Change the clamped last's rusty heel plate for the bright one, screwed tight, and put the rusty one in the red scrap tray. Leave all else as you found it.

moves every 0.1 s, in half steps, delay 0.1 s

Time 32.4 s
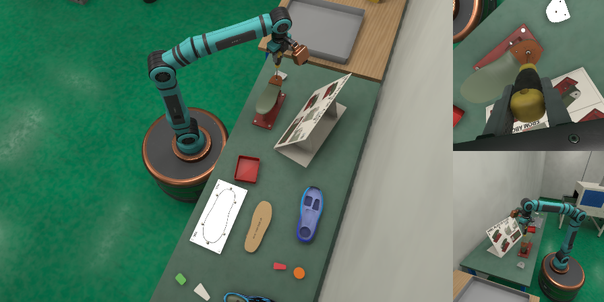C564 R535822518501600499561500580031

R498502502502370498500
R498500502500370500500
R498502502500370500500
R498502502502370500500
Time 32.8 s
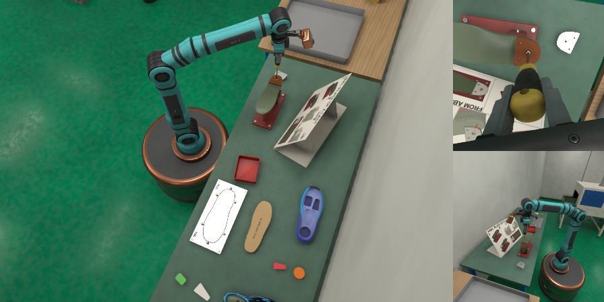C564 R535822519502600500485500599031

R496502502502370500500
R496502502502368500500
R496502502500368500500
R496502500500368500500
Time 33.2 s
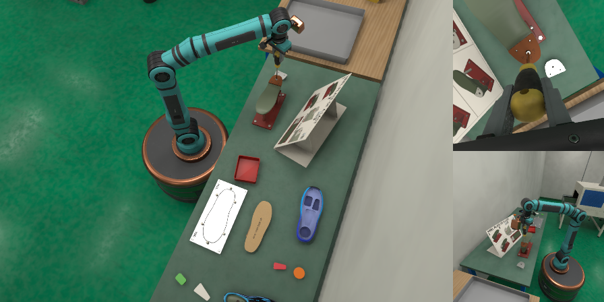C564 R535822519502600501419501558031

R496500500500366502500
R496502498500364502500
R496502498500364502500
R494502499500364500500
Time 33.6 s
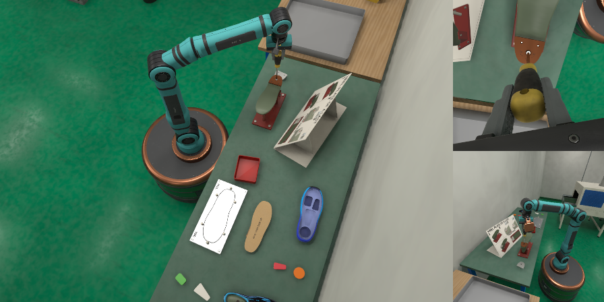C564 R534822519500600502402501479031

R494502499500364500500
R496502498500378500500
R498502498500398502500
R498502498500432502500
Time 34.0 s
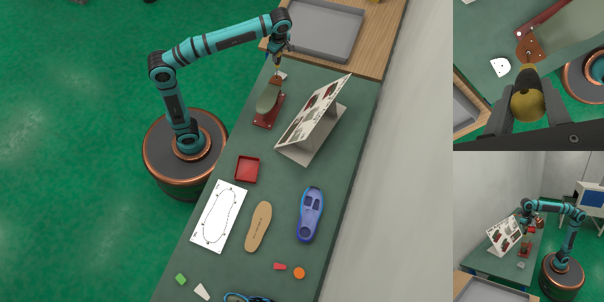C564 R534822519499600501446501416031

R498502498500464500500
hold
hold
hold
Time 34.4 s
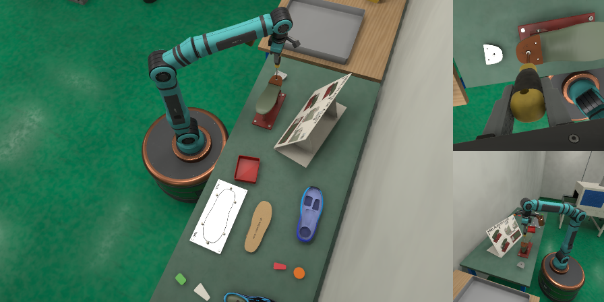C564 R534822519499600501466501406031

R498492500
R498486500500504500500
R496484500500526500500
R496488500500556500500
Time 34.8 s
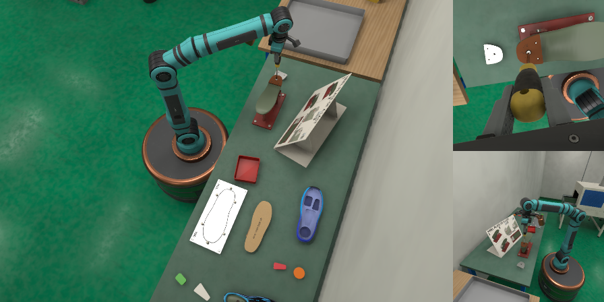C564 R534820519498600501462500408031

R498494500500590500500
R500496500500614500500
R500496500500628500500
R500496498502634500500
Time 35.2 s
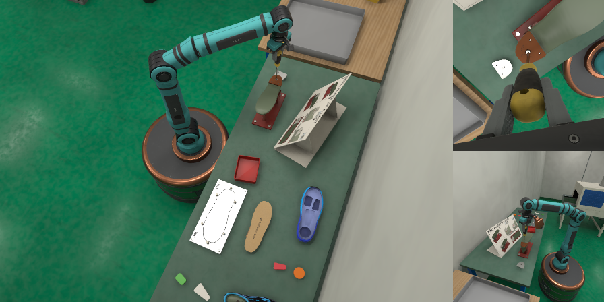C564 R534820519499600501414500449031

R500496498502634498500
R500496498500634498500
R500496498500632500500
R500498498500632500500
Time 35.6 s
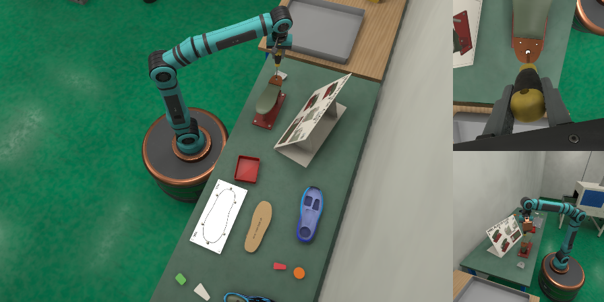C564 R535820519500600502404500529031

R500498498500632498500
R498498496500632498500
R498496496500632498500
R498498496500630500500
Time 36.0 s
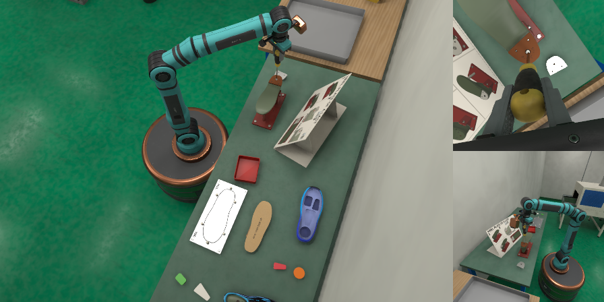C564 R535820519502600501457500590031

R498498496500630500500
R498498496500628500500
R496496496500628500500
R496496498500628500500
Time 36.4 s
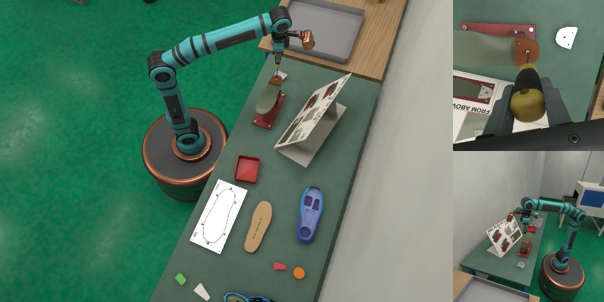C564 R535820518502600500535499594031

R496496498500628502500
R496498498500628502500
R494498499500630502500
R494498499498630500500
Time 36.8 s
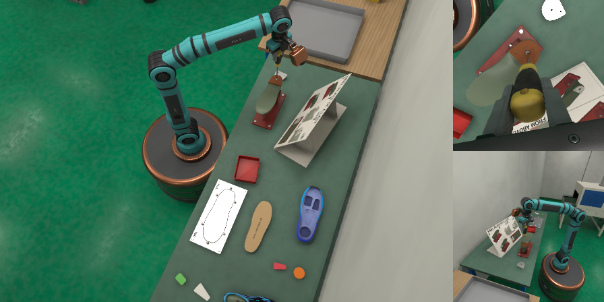C564 R535820518501600499591499540031

R494496499498628500500
R496496498500620502500
R496498500500604502500
R496502500500576502500
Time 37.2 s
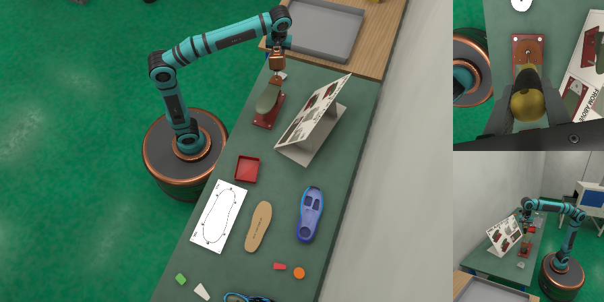C564 R534820518500600499594500467031

R496510500500542500500
R496512498500504500500
R498508498500466500500
R500502498500432500500
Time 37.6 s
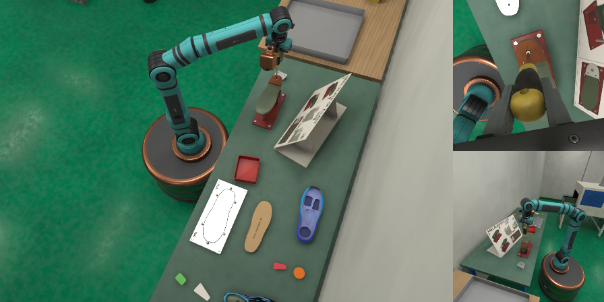C564 R534821518500600499590500457031

R500502498500402500500
R500502498500382500500
R500502500500372498500
R500502500500370498500
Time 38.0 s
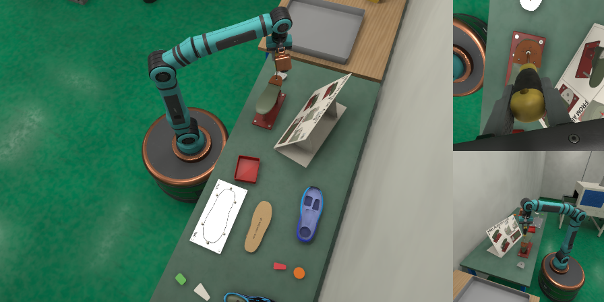C564 R534822518500600498598500522031

R500502500500370498500
R500502500500370500500
R500502500500370500500
R500502502502370500500
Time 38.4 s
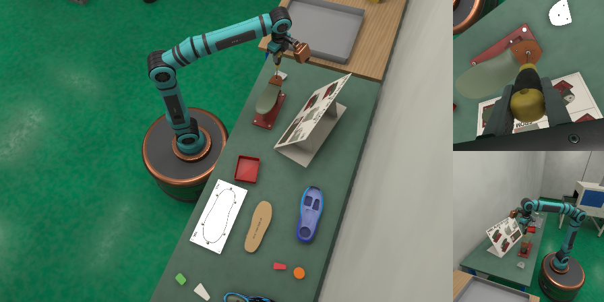C564 R535822518502600499552500585031

R498502502502370500500
R498502502502370500500
R498502502502370500500
R498502502502370500500
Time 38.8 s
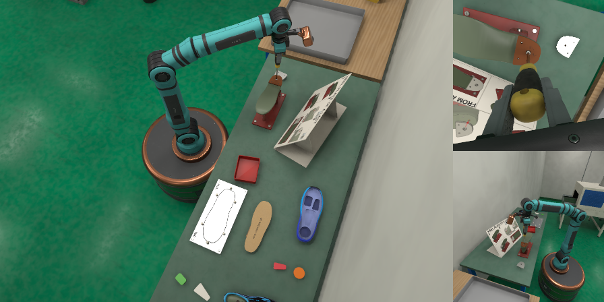C564 R535822519502600500475500597031

R496502502502370500500
R496502502502370500500
R496502502502370500500
R496502500502368500500
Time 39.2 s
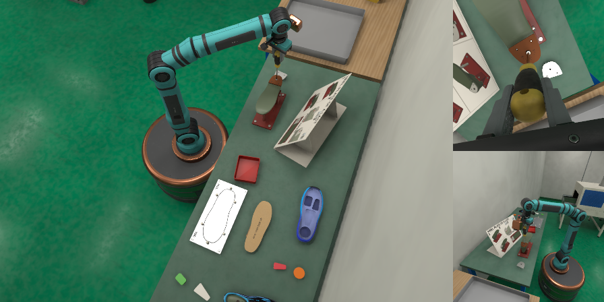C564 R535821519502600501413501550031

R496502500500366500500
R496502500500364500500
R496502500500364500500
R496502498500364502500
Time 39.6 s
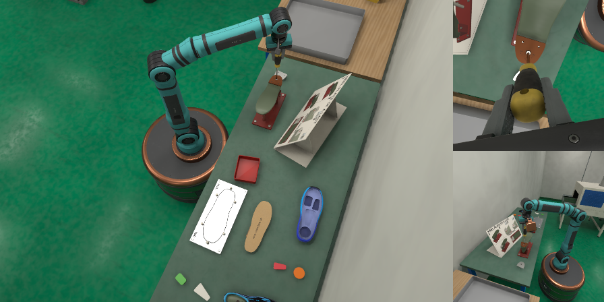C564 R534821519500600502405501470031

R496502498500364502500
R496502498500376500500
R496502498500396500500
R496502498500432500500
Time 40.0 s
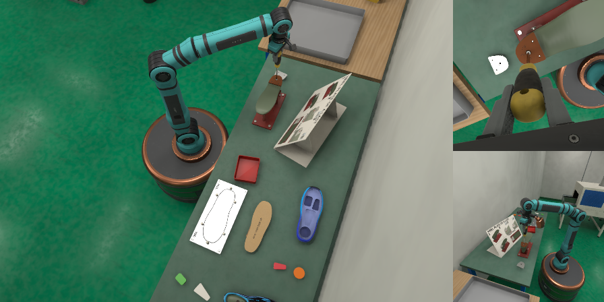C564 R534821519499600501452501412031

R498502498500466500500
R498502498500488500500
hold
hold
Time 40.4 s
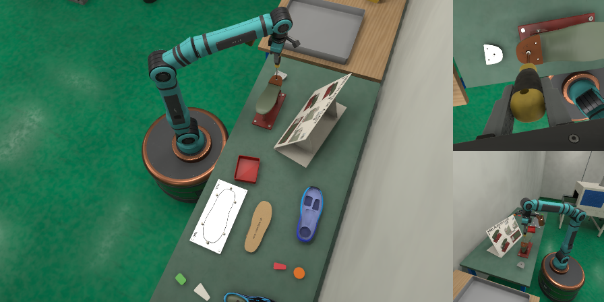C564 R534821519499600501466501406031

R498492500
R498486500500504500500
R498484500500526500500
R496488500500556500500
R498494500500590500500
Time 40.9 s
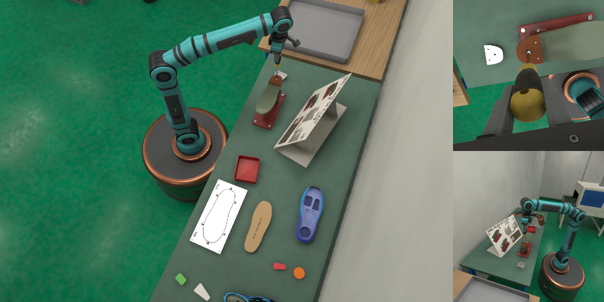C564 R534820519499600501457500410031

R498496500500614500500
R500496500502628500500
R500496500502634500500
R500496498502634500500
